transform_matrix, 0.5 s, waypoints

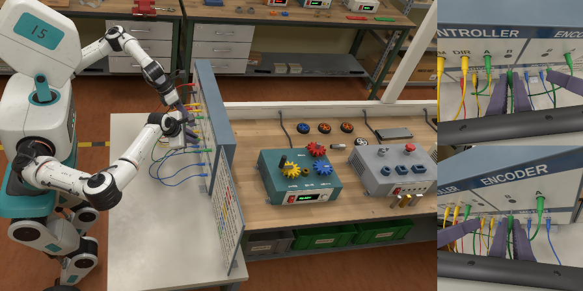R 589 -86 237, 57 41 -71, 0 -86 -50, 11. L 591 14 238, 57 -21 -79, 0 -97 26, 11. Base. Camera 350 -1102 1204, 23 69 -68, 97 -19 13
right matrix: 0.820 -0.003 0.572 0.589 -0.290 -0.864 0.411 -0.086 0.493 -0.503 -0.710 0.237; gripper: 0.011
left matrix: 0.820 -0.004 0.573 0.591 0.145 -0.966 -0.214 0.014 0.554 0.259 -0.791 0.238; gripper: 0.011
base: 0.000 0.000 0.000

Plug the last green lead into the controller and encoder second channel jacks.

right matrix: 0.820 -0.003 0.572 0.604 -0.290 -0.864 0.411 -0.084 0.493 -0.503 -0.710 0.237; gripper: 0.000
left matrix: 0.820 -0.004 0.573 0.607 0.145 -0.966 -0.214 0.013 0.554 0.259 -0.791 0.239; gripper: 0.000
